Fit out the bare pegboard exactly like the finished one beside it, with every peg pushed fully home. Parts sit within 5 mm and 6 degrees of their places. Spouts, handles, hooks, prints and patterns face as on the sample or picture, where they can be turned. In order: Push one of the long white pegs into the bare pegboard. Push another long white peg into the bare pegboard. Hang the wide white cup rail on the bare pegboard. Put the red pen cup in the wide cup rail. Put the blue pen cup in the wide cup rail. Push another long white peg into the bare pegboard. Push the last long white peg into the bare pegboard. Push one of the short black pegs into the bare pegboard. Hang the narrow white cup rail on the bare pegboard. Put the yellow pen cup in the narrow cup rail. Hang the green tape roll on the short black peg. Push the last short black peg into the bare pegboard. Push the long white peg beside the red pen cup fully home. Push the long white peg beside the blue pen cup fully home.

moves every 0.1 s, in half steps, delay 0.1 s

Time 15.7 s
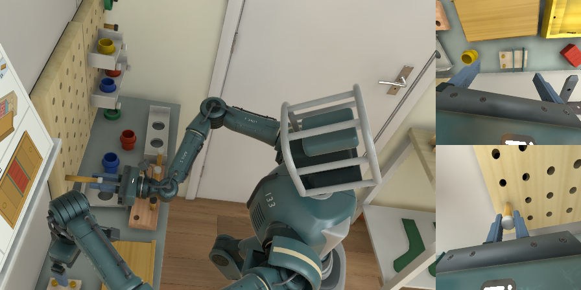C546 R451737422400498502502500600022e537714486 L458729357500600500471500404110e513688307

hold
hold
R490498503500500500519
hold
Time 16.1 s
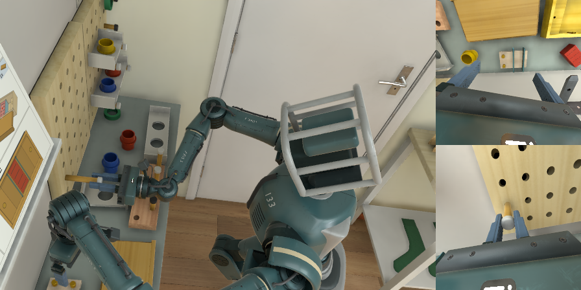C546 R451737423400498502502500600024e537714486 L458729357500600500471500404110e513688307

hold
hold
R512502499
R530502498e503496508
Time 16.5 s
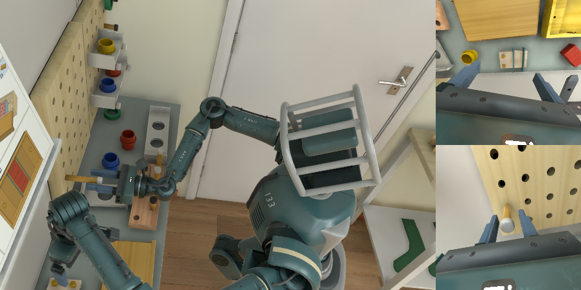C546 R450737423400498502502500600041e537714486 L457729357500600500471500404110e513688307

R551502502500500498500e506490515
R567502506499500494500
R567508522500502484500
R557512541500502470500
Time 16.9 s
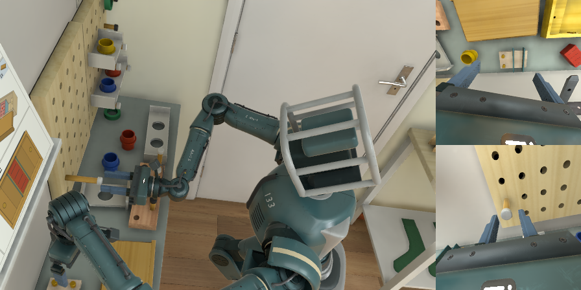C546 R463738424400503502502500600041e539712491 L457729357500600500471500404110e513689307

R545516555499500458500
R537518560498500450500
R533516556500500448500
R530510549499500446500
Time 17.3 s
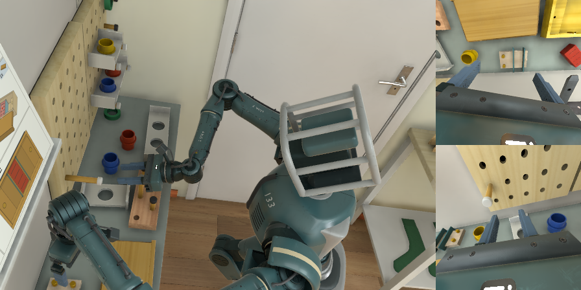C546 R471741436407536502503500600041e547703504 L458729357500600500471500404110e513689307

R532508545499500446500
R534508544499500446500
R536510546499500446500
R538510550497500444500
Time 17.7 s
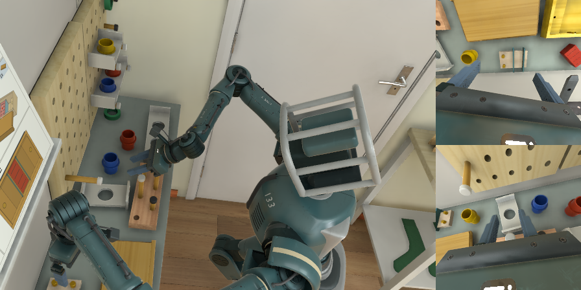C546 R477743444423564502502499600041e552696509 L458729357500600500471500404110e513689307

R541512555497502444500
R543514559499502446500
R545514559499500446500
R548514561499500446500e513496510
